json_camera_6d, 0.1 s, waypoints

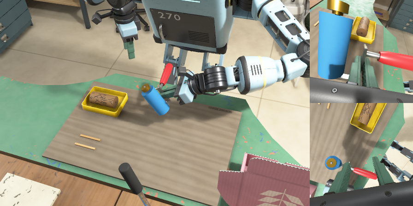R -85 -175 1165, 7 69 72, -31 -67 67, 46. L 30 -31 1240, -79 21 58, 28 -71 65, 5. Base. Camera 991, -7 -69 -72
{"right": {"position": [-0.085, -0.175, 1.165], "rotation": [-0.949, 0.268, -0.169, -0.310, -0.672, 0.672], "gripper": 0.046}, "left": {"position": [0.030, -0.031, 1.240], "rotation": [-0.547, -0.670, -0.502, 0.280, -0.711, 0.645], "gripper": 0.005}, "base": [0.000, 0.000, 0.000]}

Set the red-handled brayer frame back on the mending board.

{"right": {"position": [-0.113, -0.187, 1.179], "rotation": [-0.949, 0.266, -0.172, -0.310, -0.676, 0.669], "gripper": 0.046}, "left": {"position": [0.025, -0.010, 1.238], "rotation": [-0.702, -0.614, -0.360, 0.289, -0.708, 0.644], "gripper": 0.000}, "base": [0.000, 0.000, 0.001]}
